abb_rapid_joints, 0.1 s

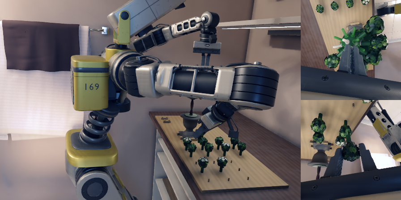R joints 102 61 -118 124 -60 47 108, 321 -114 914, -15 61 -77, -91 -39 -12, 33. L joints 113 24 -85 89 -69 104 -53, 427 75 1122, 0 0 -100, -86 52 0, 4. Torso joints 388. Base. Camera -163 -886 1255, 33 91 -25, 94 -33 6
T_ROB_R: MoveAbsJ [101.5,61.3,-117.6,124.0,-60.0,47.0,108.1], vmax, fine, tool0;
T_ROB_R: g_MoveTo 33.4;
T_ROB_L: MoveAbsJ [113.3,24.3,-85.4,89.0,-68.5,103.8,-52.9], vmax, fine, tool0;
T_ROB_L: g_MoveTo 3.8;
Set_torso [388.0];
Set_base [0.0,0.0,0.0];

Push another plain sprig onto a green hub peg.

T_ROB_R: MoveAbsJ [99.9,64.0,-113.5,125.1,-56.7,44.4,99.9], vmax, fine, tool0;
T_ROB_R: g_MoveTo 31.7;
T_ROB_L: g_MoveTo 0.0;
Set_base [0.1,0.0,0.0];
